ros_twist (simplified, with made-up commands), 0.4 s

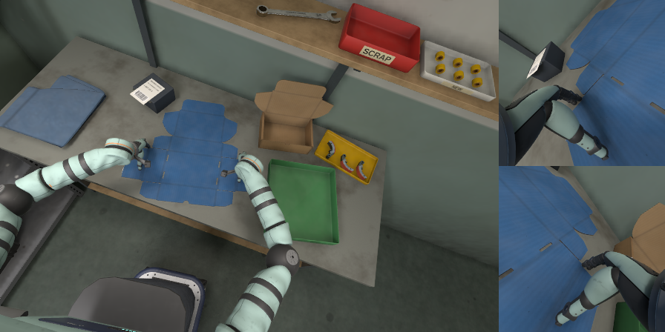R 644 -211 866, -11 -1 -99, 99 13 -11, 81, tips 13 -10 103, 18 89 104, 4 94 104. L 596 158 867, -11 0 -99, -99 -12 11, 81, tips 13 10 103, 18 -89 104, 2 -93 105. Base. Camera 244 -196 1757, 43 -5 -90, 20 -97 15

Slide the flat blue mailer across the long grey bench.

right_twist: {linear: {x: -0.008, y: 0.010, z: 0.008}, angular: {x: -0.01, y: -0.01, z: 0.00}}
right_gripper: {position: 0.081}
right_thumb: {thumb_x: 0.000, thumb_y: 0.000, thumb_z: 0.000}
right_index: {index_x: 0.000, index_y: 0.000, index_z: 0.000}
right_middle: {middle_x: -0.001, middle_y: -0.007, middle_z: 0.001}
left_twist: {linear: {x: -0.007, y: 0.010, z: 0.003}, angular: {x: -0.01, y: -0.01, z: 0.00}}
left_gripper: {position: 0.081}
left_thumb: {thumb_x: 0.000, thumb_y: 0.000, thumb_z: 0.000}
left_index: {index_x: 0.000, index_y: 0.000, index_z: 0.000}
left_middle: {middle_x: 0.000, middle_y: 0.006, middle_z: 0.000}
cmd_vel: {linear: {x: -0.111, y: 0.176}, angular: {z: -0.247}}
